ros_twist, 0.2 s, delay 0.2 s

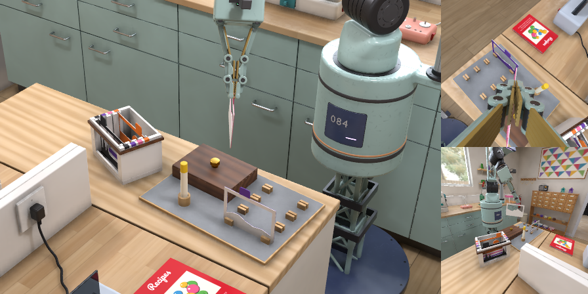R 543 -141 309, 44 24 -86, 56 -83 5, 0. Base. Camera 1880 652 1210, -70 -43 -57, -54 84 2

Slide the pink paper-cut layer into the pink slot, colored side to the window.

twist: {linear: {x: 0.022, y: -0.107, z: 0.035}, angular: {x: -0.08, y: -0.08, z: -0.69}}
gripper: {position: 0.000}
cmd_vel: {linear: {x: 0.000, y: 0.000}, angular: {z: 0.00}}
